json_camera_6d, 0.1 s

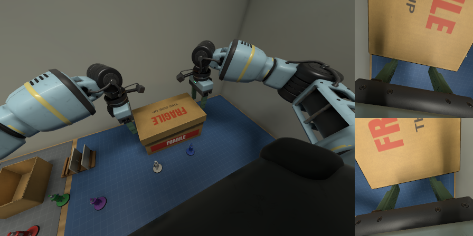R 98 -78 559, 3 69 73, -40 -66 64, 69. L -185 26 490, 10 67 73, 41 64 -65, 70. Base. Head -26 46. Camera 505, 0 -70 -72
{"right": {"position": [0.098, -0.078, 0.559], "rotation": [-0.914, 0.315, -0.256, -0.404, -0.655, 0.638], "gripper": 0.069}, "left": {"position": [-0.185, 0.026, 0.490], "rotation": [0.907, -0.365, 0.210, 0.409, 0.644, -0.647], "gripper": 0.070}, "base": [0.000, 0.000, 0.000], "head": [-0.451, 0.800]}

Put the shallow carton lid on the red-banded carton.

{"right": {"position": [0.099, -0.078, 0.564], "rotation": [-0.915, 0.301, -0.270, -0.404, -0.655, 0.639], "gripper": 0.069}, "left": {"position": [-0.179, 0.022, 0.492], "rotation": [0.903, -0.378, 0.206, 0.417, 0.644, -0.641], "gripper": 0.070}, "base": [0.000, 0.000, 0.000], "head": [-0.451, 0.800]}
